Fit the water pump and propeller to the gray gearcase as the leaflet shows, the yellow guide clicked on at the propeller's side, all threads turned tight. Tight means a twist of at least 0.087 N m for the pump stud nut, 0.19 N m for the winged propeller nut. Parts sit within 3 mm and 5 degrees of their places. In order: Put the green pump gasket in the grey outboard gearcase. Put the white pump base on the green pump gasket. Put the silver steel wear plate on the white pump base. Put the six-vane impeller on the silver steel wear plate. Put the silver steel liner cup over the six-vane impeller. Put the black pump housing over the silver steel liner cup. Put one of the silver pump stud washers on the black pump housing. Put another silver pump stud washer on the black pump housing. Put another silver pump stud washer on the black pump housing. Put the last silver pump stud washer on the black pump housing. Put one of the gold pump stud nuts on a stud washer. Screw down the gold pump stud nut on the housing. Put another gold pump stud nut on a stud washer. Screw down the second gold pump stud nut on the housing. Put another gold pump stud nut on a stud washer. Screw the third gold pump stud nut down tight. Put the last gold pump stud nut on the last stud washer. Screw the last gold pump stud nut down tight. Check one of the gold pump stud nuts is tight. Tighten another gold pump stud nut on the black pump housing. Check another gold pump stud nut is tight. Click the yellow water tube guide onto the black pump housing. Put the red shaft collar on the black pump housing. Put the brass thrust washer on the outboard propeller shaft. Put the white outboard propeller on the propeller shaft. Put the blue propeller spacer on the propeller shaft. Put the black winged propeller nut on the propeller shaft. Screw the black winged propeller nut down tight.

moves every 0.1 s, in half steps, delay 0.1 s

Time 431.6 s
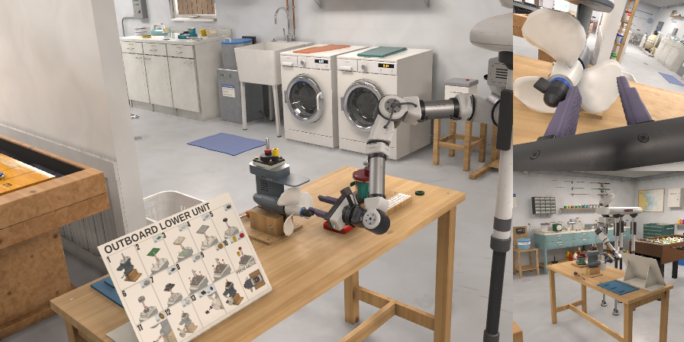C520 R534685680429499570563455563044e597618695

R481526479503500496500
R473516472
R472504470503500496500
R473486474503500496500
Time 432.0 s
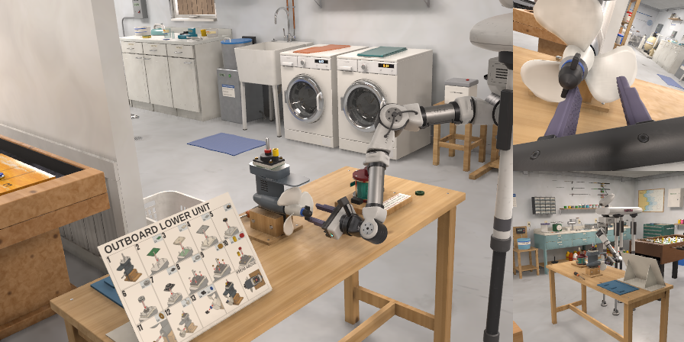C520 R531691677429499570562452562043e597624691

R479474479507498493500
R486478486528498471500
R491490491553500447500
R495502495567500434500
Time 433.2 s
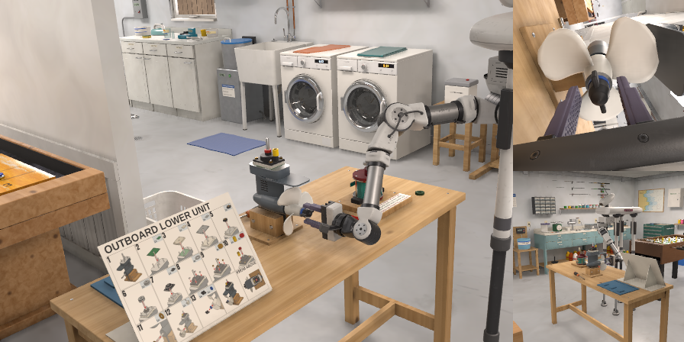C520 R526688671429499570500400499044e598620682

R500500500500500500460
R500500500500500500460
hold
R500500500500500500463
hold
R500502500493500505500
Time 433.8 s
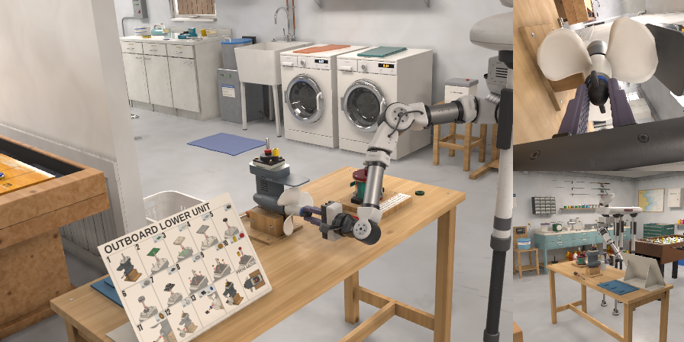C520 R526688671429499570500400499023e598620682

R500502500468500530500
R500502500440500559500
R500502500426500575500
R500502500421500578500
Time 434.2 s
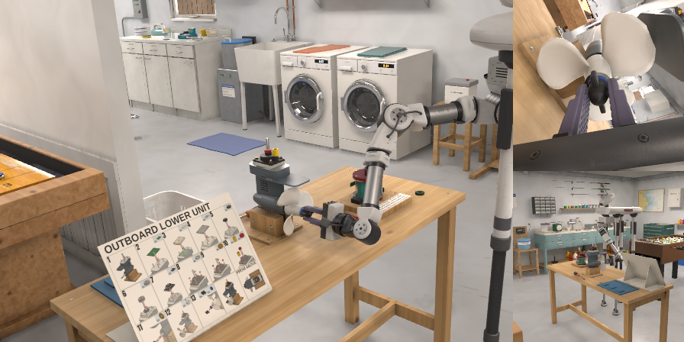C520 R526688671429499570521404520023e598622684

R500502500421500578500
R500502500421500578500
R500500500419500578500e499526526
R500500500424498575500e500510518
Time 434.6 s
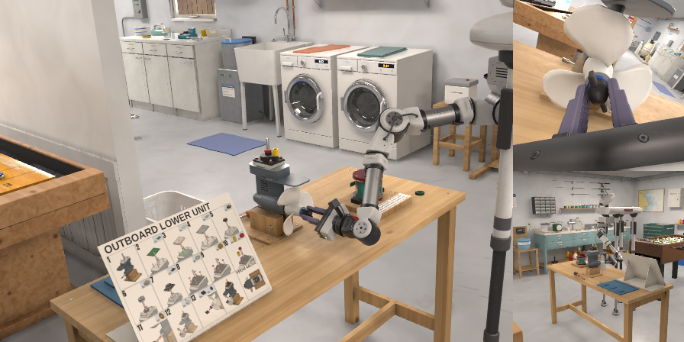C520 R526688671429499570562451562023e597628691

R500500500451500550500
hold
R500498500495500505500
hold
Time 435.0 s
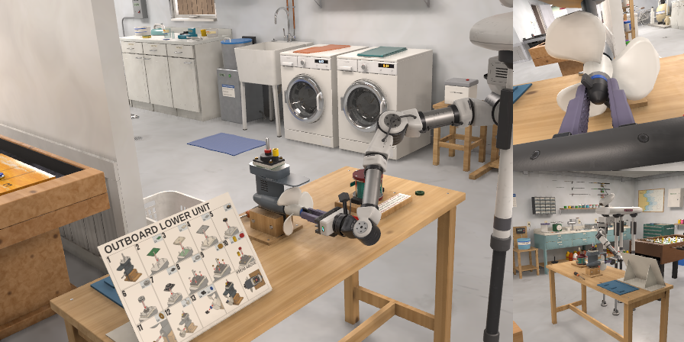C520 R526688671429500570570498571022e597630693

R500498500498500502522
hold
hold
hold
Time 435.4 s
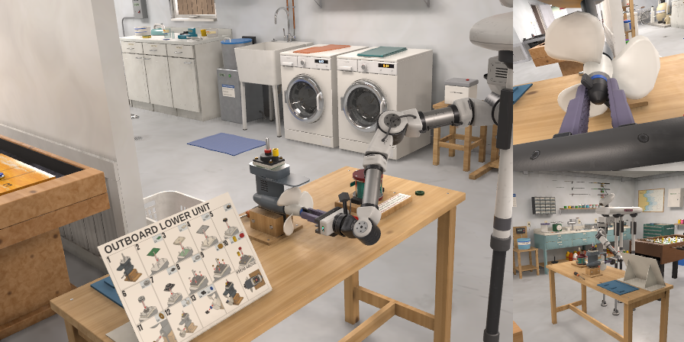C520 R526688671429500570570499571022e597629693

hold
hold
R503502496
R519500480
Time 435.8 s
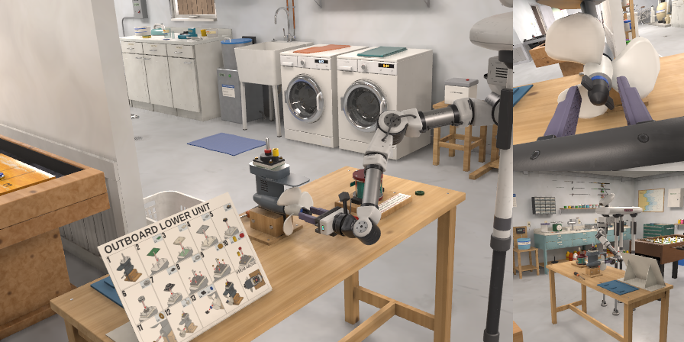C520 R526688671429500570570500571044e597629693

R537500463e502488470
R554500445e503488450
R561500437e505488444
R553502447e507486448
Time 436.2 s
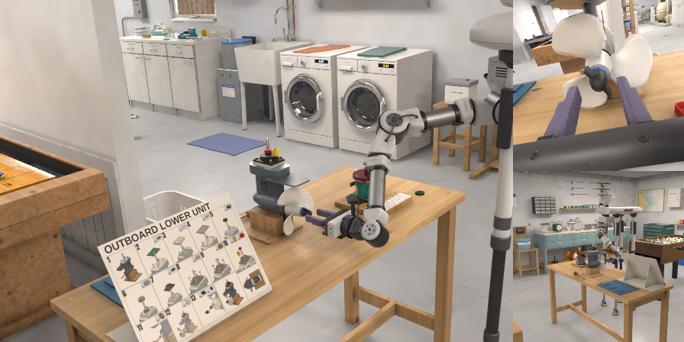C520 R532688665429500570570500571044e598628688

R537500465e507484450
R518500482e506486473
R507498493
hold
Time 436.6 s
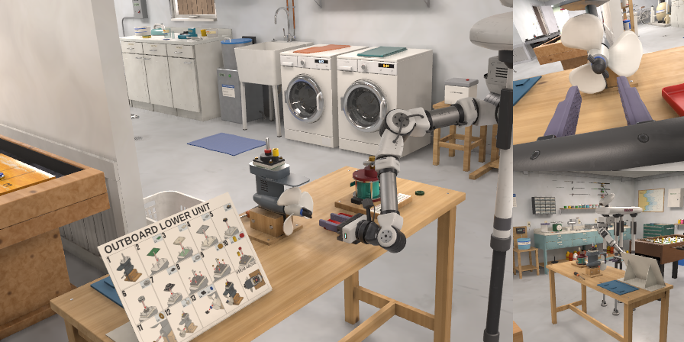C520 R541688656428500570570500572044e599625679

hold
hold
hold
hold
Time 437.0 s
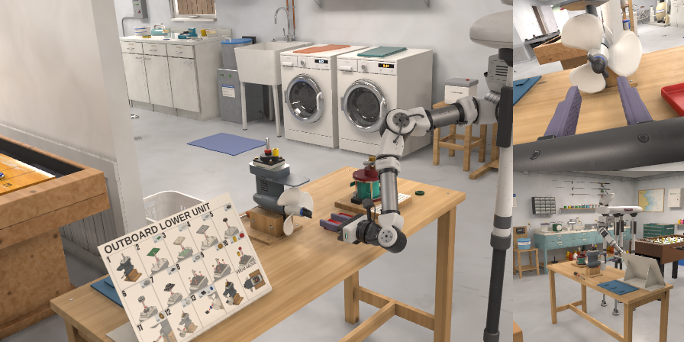C520 R541688656429500570570500571044e599625679

hold
hold
hold
hold
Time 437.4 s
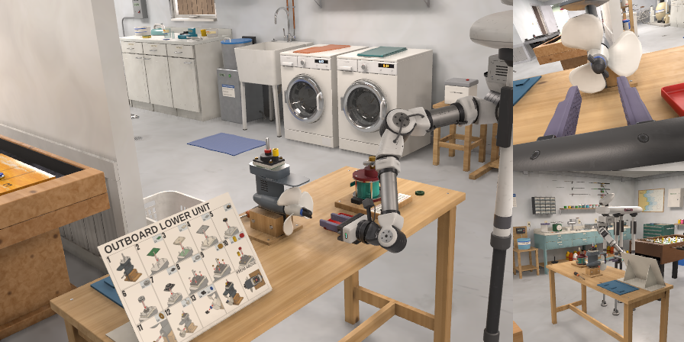C520 R541688656429500570570500571044e599625679

hold
hold
hold
hold
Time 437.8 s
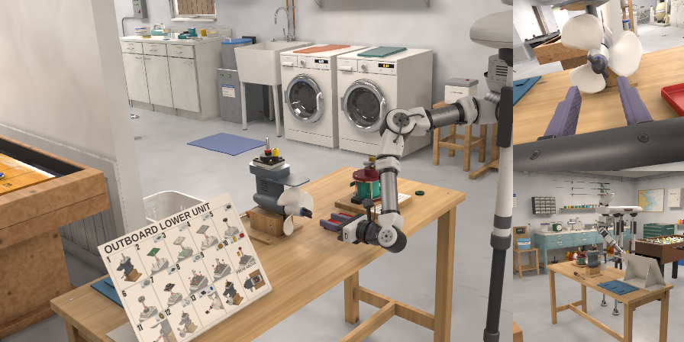C520 R541688656429500570570500571044e599625679

done
